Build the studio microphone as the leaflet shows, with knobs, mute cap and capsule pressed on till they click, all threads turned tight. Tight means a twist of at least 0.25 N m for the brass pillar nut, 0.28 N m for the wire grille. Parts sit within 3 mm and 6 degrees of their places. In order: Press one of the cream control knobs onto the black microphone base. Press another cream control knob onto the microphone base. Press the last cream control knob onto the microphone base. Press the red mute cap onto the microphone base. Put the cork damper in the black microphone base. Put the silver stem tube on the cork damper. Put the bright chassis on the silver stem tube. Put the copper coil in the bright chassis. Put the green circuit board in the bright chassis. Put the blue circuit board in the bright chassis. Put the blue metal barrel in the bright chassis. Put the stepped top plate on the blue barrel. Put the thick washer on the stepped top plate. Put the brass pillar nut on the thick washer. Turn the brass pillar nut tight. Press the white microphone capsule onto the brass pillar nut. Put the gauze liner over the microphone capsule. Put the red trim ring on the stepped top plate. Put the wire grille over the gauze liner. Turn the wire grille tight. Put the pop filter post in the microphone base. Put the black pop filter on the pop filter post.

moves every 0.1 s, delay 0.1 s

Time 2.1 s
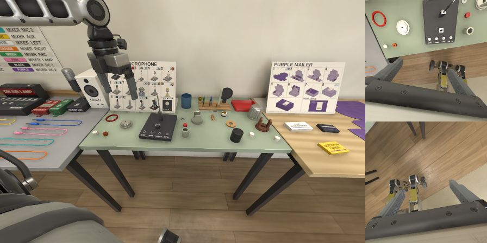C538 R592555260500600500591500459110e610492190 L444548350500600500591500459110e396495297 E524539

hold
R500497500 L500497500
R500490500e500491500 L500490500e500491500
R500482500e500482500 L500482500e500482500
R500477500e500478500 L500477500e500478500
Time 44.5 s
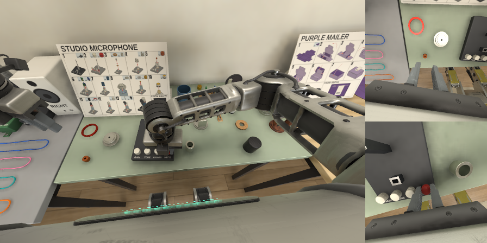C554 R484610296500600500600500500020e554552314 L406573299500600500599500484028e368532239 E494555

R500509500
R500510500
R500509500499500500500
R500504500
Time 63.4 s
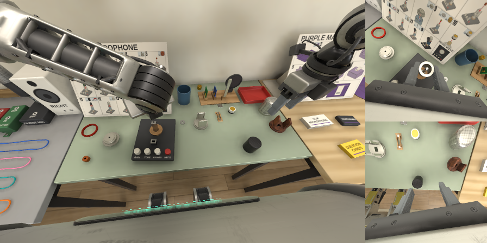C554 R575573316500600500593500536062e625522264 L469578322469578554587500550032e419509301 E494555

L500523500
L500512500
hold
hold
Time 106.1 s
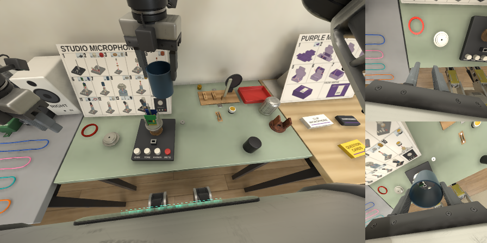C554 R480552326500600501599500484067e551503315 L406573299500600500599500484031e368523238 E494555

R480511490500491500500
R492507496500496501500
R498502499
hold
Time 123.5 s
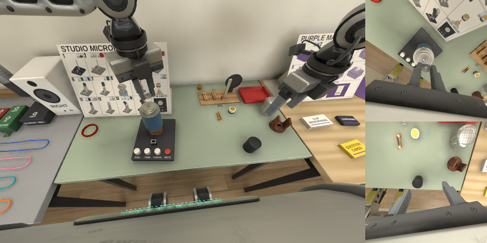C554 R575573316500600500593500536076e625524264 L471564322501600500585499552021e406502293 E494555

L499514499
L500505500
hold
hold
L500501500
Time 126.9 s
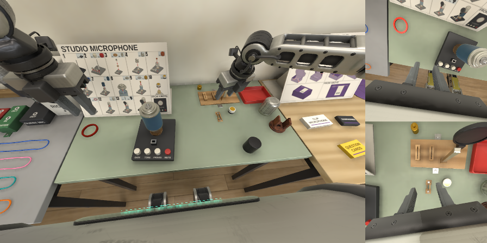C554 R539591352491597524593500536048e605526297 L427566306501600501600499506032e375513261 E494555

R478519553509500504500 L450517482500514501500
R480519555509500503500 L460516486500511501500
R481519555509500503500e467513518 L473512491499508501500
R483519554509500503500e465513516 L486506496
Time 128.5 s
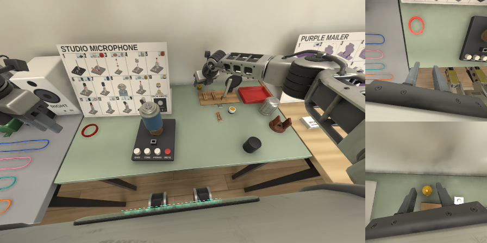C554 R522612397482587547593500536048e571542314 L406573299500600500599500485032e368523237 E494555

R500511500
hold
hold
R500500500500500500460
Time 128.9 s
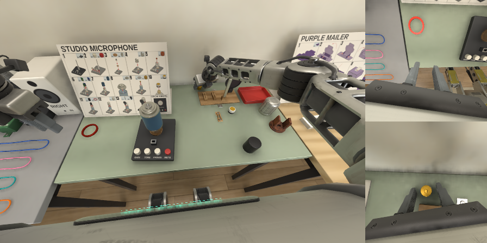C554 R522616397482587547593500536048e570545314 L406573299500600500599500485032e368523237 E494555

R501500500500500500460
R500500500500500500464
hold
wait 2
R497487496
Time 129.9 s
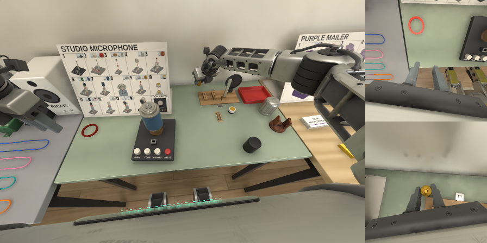C554 R519602392480586546592500540024e575539314 L406573299500600500599500485032e368523237 E494555

R483444477500494500500
R483444477499493500500
R482444476499493500500
R482445475500493500500
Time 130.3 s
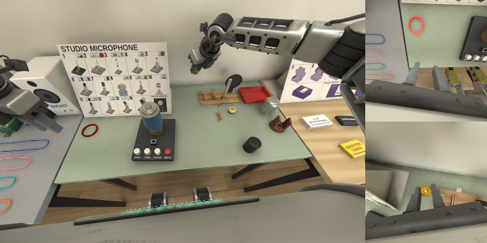C554 R512581383476586544588500547024e581527313 L406573299500600500599500485032e368523237 E494555

R479448472500493500500
R474458465499491500500
R469469457499489500500
R465482452500488500500
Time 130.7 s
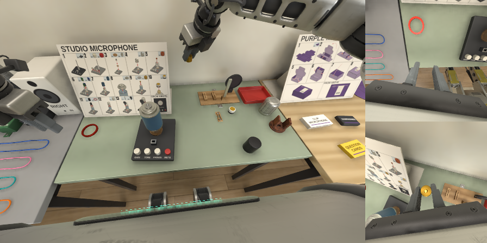C554 R502558368471587540581500559024e581517312 L406573299500600500599500485032e368523237 E494555

R463493449500487500500e491491502
R463499449500487501500e488492503
R463500448500487501500
R463500448500487500500
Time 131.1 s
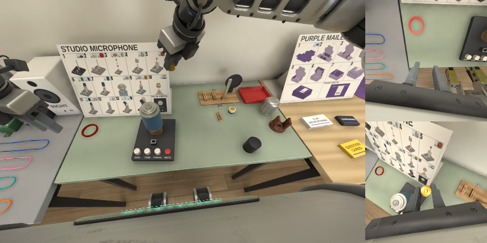C554 R486555346463586535568500573024e577512313 L406573299500600500599500485032e368523237 E494555

R464502449499487500500
R469512455499488500500 L500500500
R475522464500490500500
R486527479500494500500
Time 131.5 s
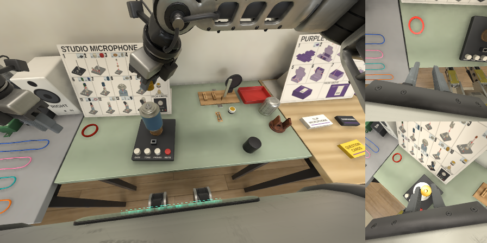C554 R471559325458587527554500584024e568511315 L406573299500600500599500485032e368523237 E494555

R495525493
R500515500500499501500
hold
hold
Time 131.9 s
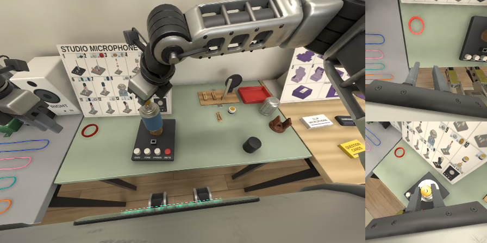C554 R469567322456586526550500586024e564516317 L406573299500600500599500485032e368523237 E494555

hold
R501501500
R501502500499500499500
R500503499
R500503499500500500500
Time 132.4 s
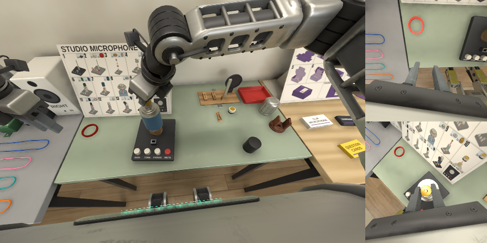C554 R469568322457587525550500586024e564517317 L406573299500600500599500485032e368523237 E494555

R500504500
R500504500
hold
hold
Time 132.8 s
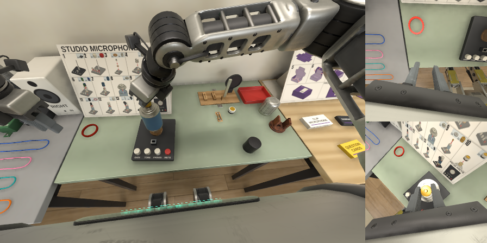C554 R469569322457586525550500586024e564517317 L406573299500600500599500485032e368523237 E494555

hold
R501501500
R501502500500500500512
hold
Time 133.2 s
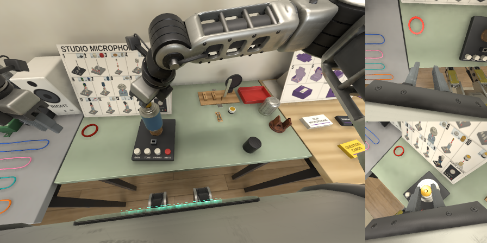C554 R469570322457587525550500586027e564518317 L406573299500600500599500485032e368523237 E494555

hold
hold
R500500500500500499500
R500500500498500496500
R500501500496500493500
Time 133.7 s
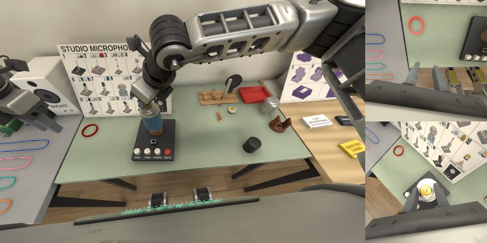C554 R469570322457587525550500586036e564518317 L406573299500600500599500485032e368523237 E494555

R500501500493500489500
R501502500492500486500
R500501499492500486500
R501501499492500486500
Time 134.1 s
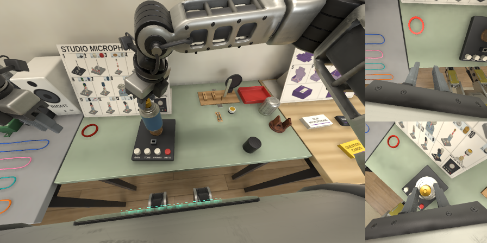C554 R469570322471594517550500586036e557515317 L406573299500600500599500485032e368523237 E494555

R501500499491500485500
R501500499492500486500
R501500499494500489500
R501500499495500492500
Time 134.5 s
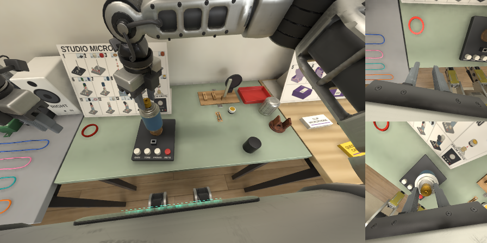C554 R470570321490599506550500586036e546513317 L406573299500600500599500485032e368523237 E494555

R500500500497500495500
hold
hold
R501500500501500500464
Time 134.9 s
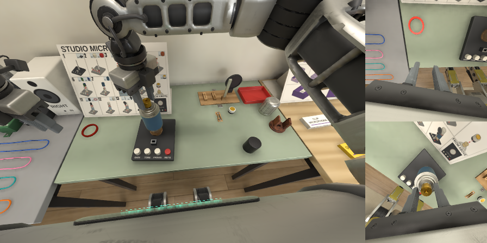C554 R470571321500600499550500587036e542513316 L406573299500600500599500485032e368523237 E494555

hold
hold
hold
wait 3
R500501500500504500500
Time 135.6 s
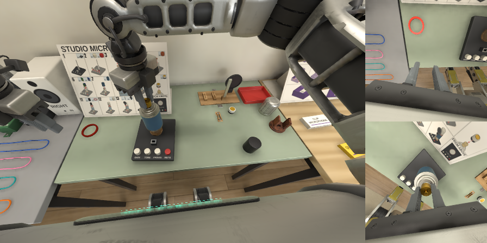C554 R470571321500600500550500587024e542513316 L406573299500600500599500485032e368523237 E494555

R500501500500524500500
R500501500500545500500
R500501500500555500500e500491498
R500501500500556500500
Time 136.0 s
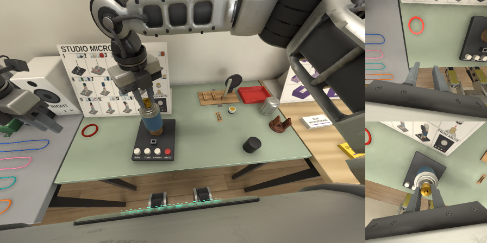C554 R470571321500600500583500556024e542513316 L406573299500600500599500485032e368523237 E494555

R500501500500556500500
R500501500500556500500
R500501500500557500500
R500501500500557500500
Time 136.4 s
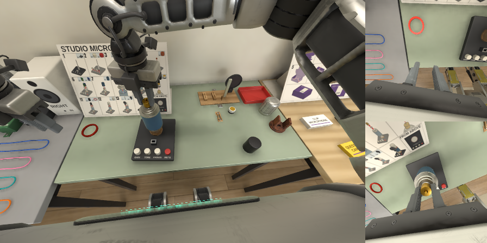C554 R470570321500600500597500474024e541509315 L406573299500600500599500485032e368523237 E494555

R500501500500556500500e499490497
R501501500500556500500
R501501500500557500500
R501501500500557500500
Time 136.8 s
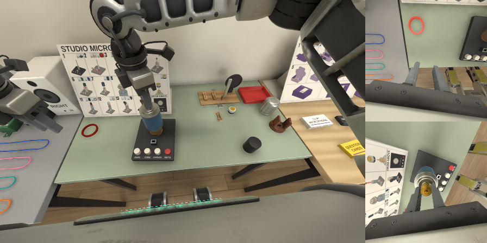C554 R470570321500600500544500410024e541505314 L406573299500600500599500485032e368523237 E494555

R501501500500556500500
R501501500500556500500
R501501500500557500500e496487495
R501501499499557500500
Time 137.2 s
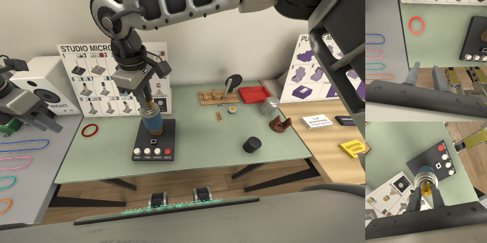C554 R470570321500600500472500404024e540501313 L406573299500600500599500485032e368523237 E494555

R501501499499556500500
R501501499499556500500
R500501499499557500500
R500501499499557500500e493487492
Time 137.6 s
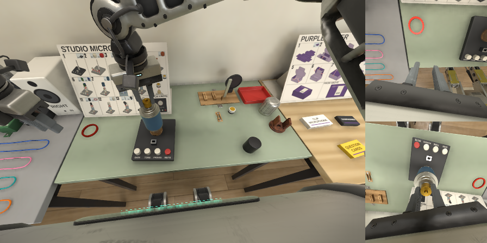C554 R470571321500600501405500469024e539496311 L406573299500600500599500485032e368523237 E494555

R500501499499556500500
R500501499500556500500
R500501499500556500500
R500501499499556500500
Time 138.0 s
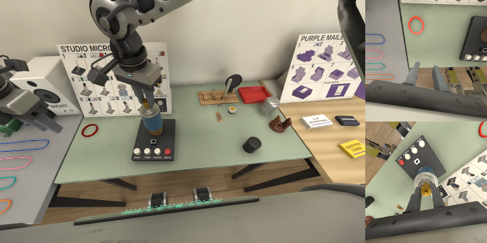C554 R470571321500600500409500542024e536490307 L406573299500600500599500485032e368523237 E494555

R500501499499556500500
R500501499500553500500
R500501499500533499500
hold
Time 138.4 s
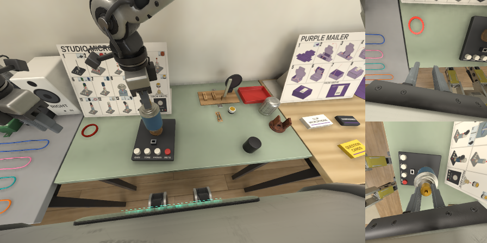C554 R470571321500600501475499597024e533485303 L406573299500600500599500485032e368523237 E494555

R500501499499501500500
hold
R500501499500500500510
R500501499500500500509
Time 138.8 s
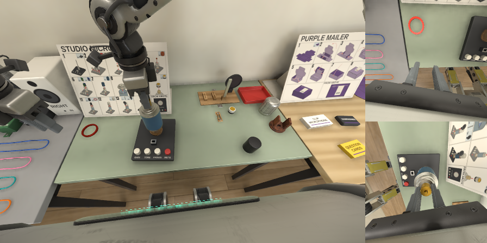C554 R470571321500600500479500598027e532484302 L406573299500600500599500485032e368523237 E494555

R500500500500495500500
R500499501499475500500
R500499501500454500500
R500500500500444500500
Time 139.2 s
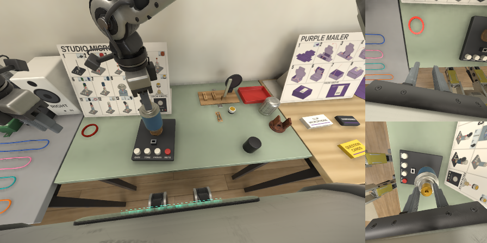C554 R470571321500600500456500590033e533486303 L406573299500600500599500485032e368523237 E494555

R499500500500441500500
R499500501500441500500
R500500500500442500500e506511507
R500500500500442501500
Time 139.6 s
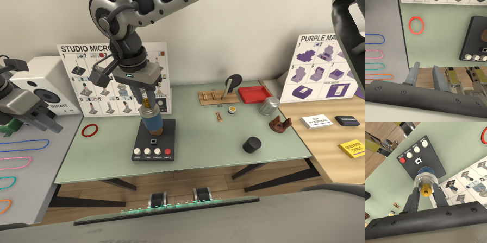C554 R470571321500600500403500523033e536492308 L406573299500600500599500485032e368523237 E494555

R500500500500442501500
R500500500500442500500
R500500500501442500500
R500500500501442500500
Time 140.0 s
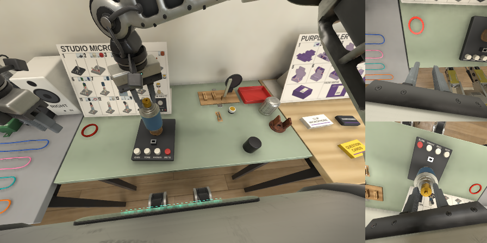C554 R470571321500600500414500449033e539497311 L406573299500600500599500485032e368523237 E494555

R500501500500442500500
R500501500500442500500e502509504
R500500500500441500500
R500500500500441500500
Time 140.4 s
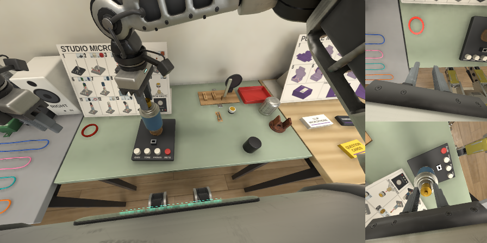C554 R470571321500600500485500401033e540502313 L406573299500600500599500485032e368523237 E494555

R500500500500442500500
R500500500500442500500
R500500500500442500500
R500500500500442500500e501507502
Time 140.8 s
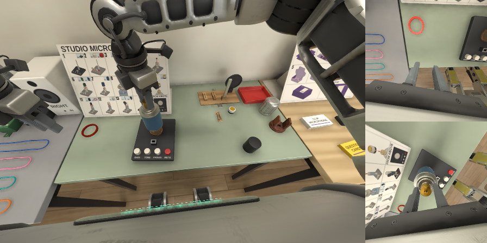C554 R470571321500600500575500433033e541507315 L406573299500600500599500485032e368523237 E494555

R500500500500442500500
R500500500500442500500
R500500500500442500500
R500500500500441500500
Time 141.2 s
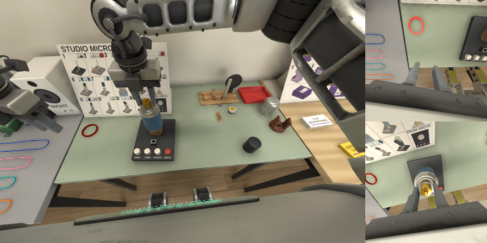C554 R470571321500600500599500515033e542510316 L406573299500600500599500485032e368523237 E494555

R500500500500441500500e499505501
R500500500500442500500
R500500500500445500500
R500501500500459500500
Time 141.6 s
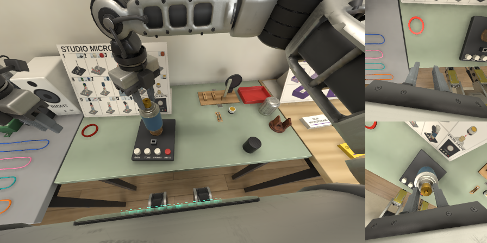C554 R470571321500600500552500585033e542513316 L406573299500600500599500485032e368523237 E494555

R500500501500476500486
R500500500500489500500
hold
hold
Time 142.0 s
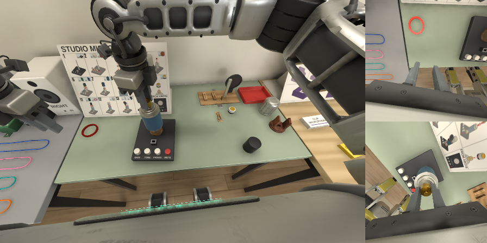C554 R470571321500600500522500598025e542515317 L406573299500600500599500485032e368523237 E494555

R500500500500504500500
R500500500500524500500
R500500500500545500500
R500500500500553500500e500490498
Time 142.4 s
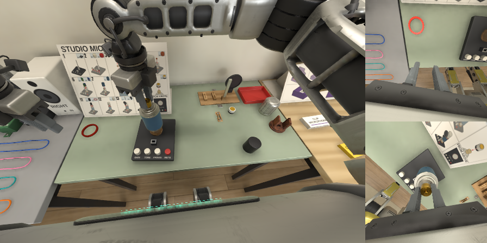C554 R470571321500600500545500589025e542514317 L406573299500600500599500485032e368523237 E494555

R500500500500555500500
R500500500500555500500
R500500500500555500500
R500500500500555500500
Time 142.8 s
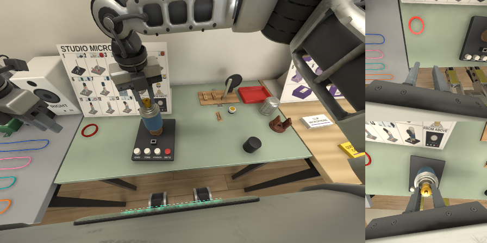C554 R470571321500600500596500528025e542511316 L406573299500600500599500485032e368523237 E494555

R500500500500556500500
R500500500500556500500
R500500500500555500500
R500500500499555500500
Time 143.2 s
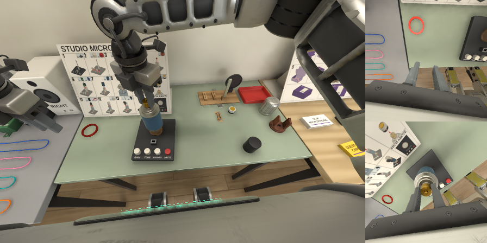C554 R470571321500600500585500447025e542508315 L406573299500600500599500485032e368523237 E494555

R500500500499555500500e498490497
R500500500500556500500
R500500500500556499500
R500500500500555499500
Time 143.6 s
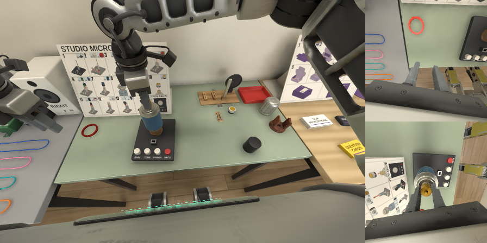C554 R470571321499600500527500404025e541504314 L406573299500600500599500485032e368523237 E494555

R500500500500555500500
R500500500500555500500e498488495
R500500499500555500500
R500500499500555500500
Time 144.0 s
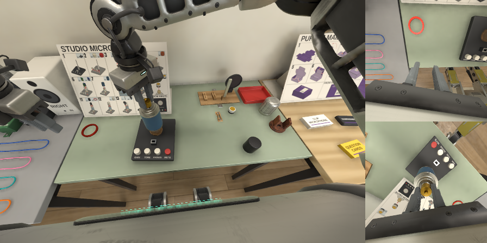C554 R470571321500600500439500421025e540500312 L406573299500600500599500485032e368523237 E494555

R500500499500555500500
R500500499499556500500
R500500499499556500500e495486492
R500500499500555500500
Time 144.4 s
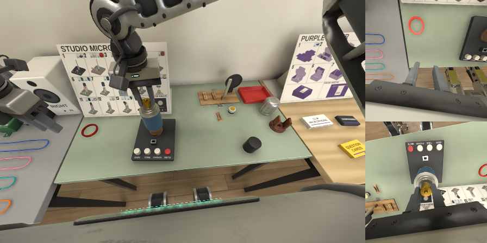C554 R470571321500600500400500493025e538495310 L406573299500600500599500485032e368523237 E494555

R500500499500555500500
R500500499500555500500
R500501499500555500500
R500501499499555500500
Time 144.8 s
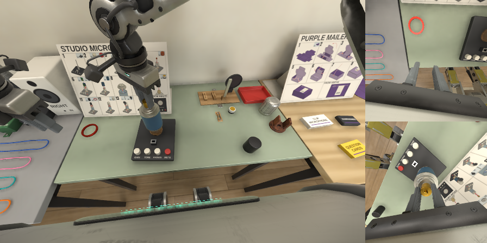C554 R470571321500600500428500569025e535489306 L406573299500600500599500485032e368523237 E494555

R500500499499551500500
R500500499500532500500
R500500499500512499500
hold
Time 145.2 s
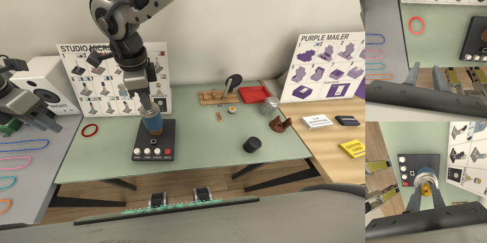C554 R470571321500600500479500598025e533485302 L406573299500600500599500485032e368523237 E494555

hold
R500500499500499500510
R500500499500499500508
hold
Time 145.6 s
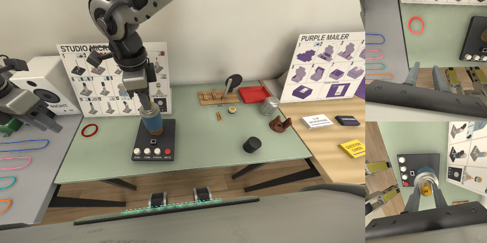C554 R470571321500600500480500598035e532485302 L406573299500600500599500485032e368523237 E494555

R500500501
R500500501500496500500
R500500500500475500500
R500500500500453500500
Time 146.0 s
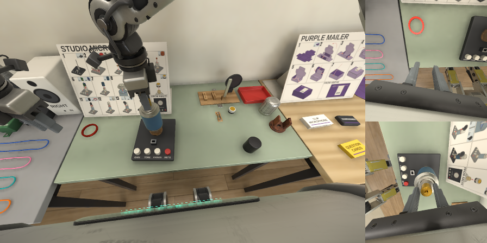C554 R470571321500600500472500596033e532485302 L406573299500600500599500485032e368523237 E494555

R501500501500444500500
R500500501500442500500
R500500500500442500500
R500500500500442500500
